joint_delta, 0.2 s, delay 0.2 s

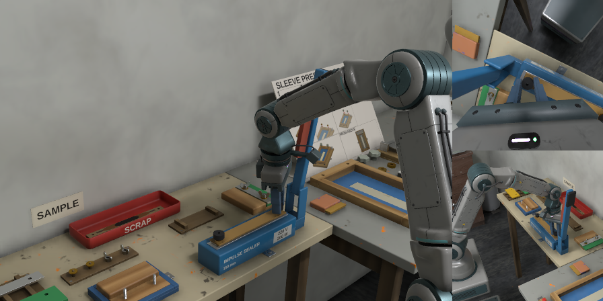R joints 22 24 23 102 -21 56 -26, 551 -65 81, 1 -14 -99, -60 79 -12, 24. Torso joints 382. Camera -312 742 727, 73 -55 -40, -59 -81 3

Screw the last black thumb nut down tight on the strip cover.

R413486389504550483966476
